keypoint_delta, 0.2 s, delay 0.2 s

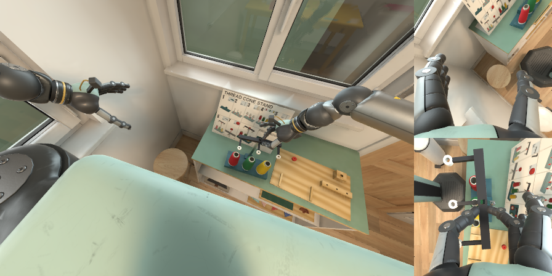R 263 547 309, -40 91 11, 28 0 96, 12, tips 0 -15 144, 23 78 145, 0 15 146, -23 78 145. L -301 374 353, 52 75 41, 20 36 -91, 126, tips 0 76 145, 23 -74 147, 0 -74 147, -23 -74 147. Base. Camera 837, 0 86 51, 100 0 0

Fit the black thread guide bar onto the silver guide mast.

R512506513500498517494498494t500513495i500501500m500479491r500500500 L500500500500500500500500500 B500500500
